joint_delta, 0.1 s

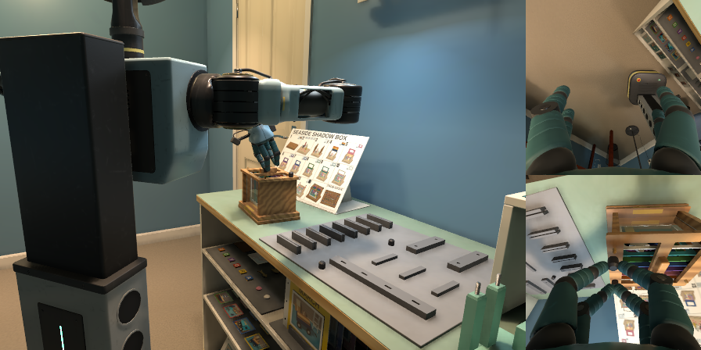R joints 90 44 -87 119 73 -105 31, 448 -181 1012, 24 -29 -93, 75 66 0, 11, tips 19 -14 130, 19 13 131, -19 7 131, -19 -4 131. L joints -2 103 21 106 108 -104 111, 385 422 1132, 0 0 -100, 0 -100 0, 112, tips 19 66 131, 19 -66 131, -19 -66 131, -19 66 131. Torso joints 713. Base. Camera -537 -507 1203, 92 33 -21, 34 -94 2

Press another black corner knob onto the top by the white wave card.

R531492474495519516503489t500508497i500487495m500488494r500513493 L500504503496505499499500 T497 B500500500
